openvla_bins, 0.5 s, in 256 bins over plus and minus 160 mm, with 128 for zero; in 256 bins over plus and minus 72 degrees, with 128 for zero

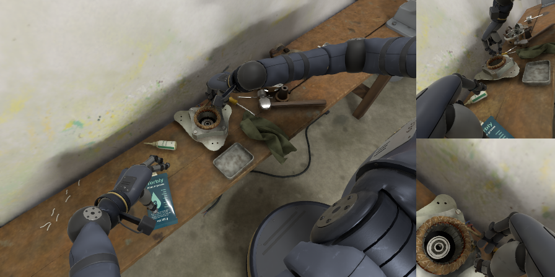R 33 -117 910, 3 48 87, -70 -61 37, 14, tips 15 32 125, 24 62 125, 6 60 125, -10 41 65, -21 39 59. L -124 121 709, 31 30 90, -16 95 -27, 96, tips 15 12 123, 23 -103 125, 6 -105 126, -10 -40 66, -21 -39 60. Base. Camera 783, -3 -53 -85

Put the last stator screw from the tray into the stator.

131 107 92 128 125 125 87 128 121 127 128 137 128 128 136 128 128 128 129 128 128 128 155 86 150 130 123 144 178 128 111 129 128 141 129 128 144 128 128 128 128 128 128 128 128 128 128
